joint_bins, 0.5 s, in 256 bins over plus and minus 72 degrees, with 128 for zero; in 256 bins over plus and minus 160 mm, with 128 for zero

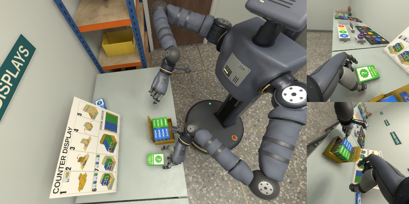R joints 107 47 -102 130 54 -56 28, 497 -86 181, 46 -17 -87, 48 87 9, 44, tips 15 7 124, 15 87 125, 6 44 74, -10 40 66, -21 39 59. L joints 60 42 -82 116 10 -96 155, 582 191 45, 66 -24 -71, -34 -94 0, 49, tips 15 -3 125, 15 -90 126, 6 -44 74, -10 -40 66, -21 -39 59. Torso joints 616. Base. Camera 595 310 829, -10 -49 -87, -92 37 -11

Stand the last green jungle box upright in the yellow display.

128 128 128 128 128 128 128 115 128 128 128 128 128 128 128 128 128 128 128 128 128 128 128 125 129 124 126 123 133 131 120 128 125 128 128 131 128 128 128 128 128 128 128 128 128 128 128 128 128 128
